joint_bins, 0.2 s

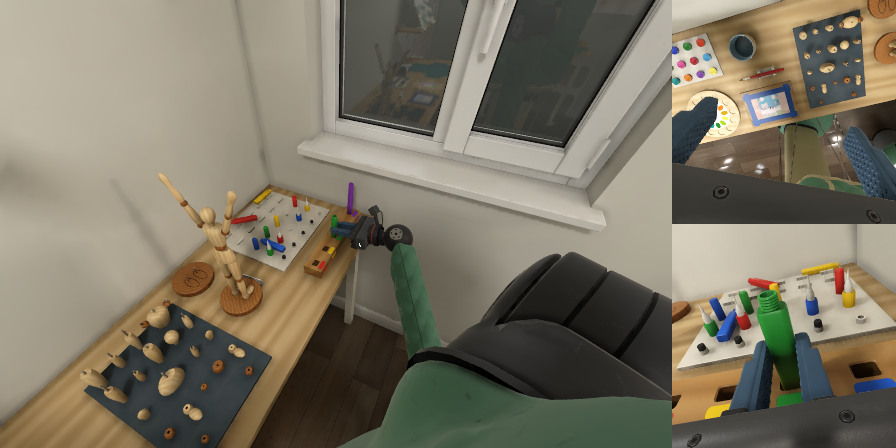R joints -5 5 32 111 76 -64 -62, 660 -449 856, 86 48 -17, 49 -87 0, 21. L joints 144 61 -115 120 123 -99 56, 563 310 1411, 0 0 -100, 0 -100 0, 110. Torso joints 748. Base. Head -37 43. Camera 125 -47 1512, 58 -43 -69, -60 -80 0

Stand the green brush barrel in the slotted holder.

128 128 128 127 128 128 127 40 128 128 128 128 128 128 128 255 128 128 128 128 128 128
